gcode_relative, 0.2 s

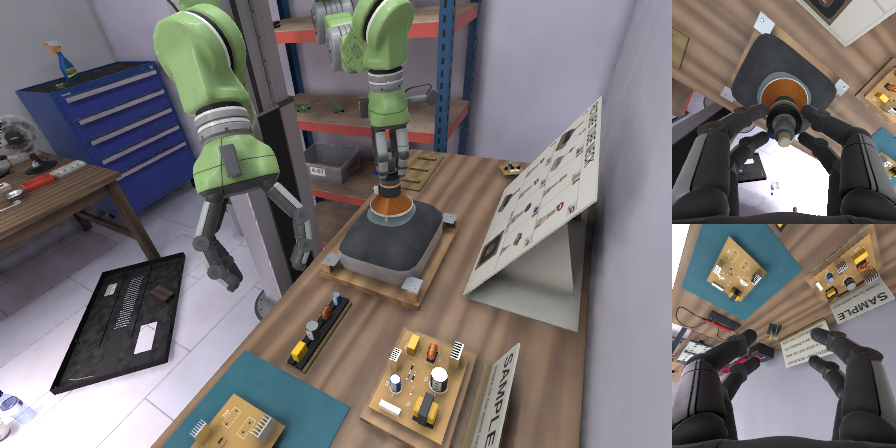R 485 -493 289, 43 -31 -85, 59 81 0, 60, tips 18 -38 147, 18 38 147, -18 38 147, -18 -38 147. L 437 -125 230, 0 0 -100, 64 -77 0, 35, tips 18 26 147, 18 -26 147, -18 -26 147, -18 26 147. Base. Camera 759 -658 557, -55 59 -59, 79 60 -13

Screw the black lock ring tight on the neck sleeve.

T1 G91 G1 X0.0 Y0.0 Z0.0 A0.0 B0.0 C0.0 S59.3
T2 G91 G1 X0.3 Y-0.4 Z-0.2 A-0.1 B-0.2 C23.9 S35.5
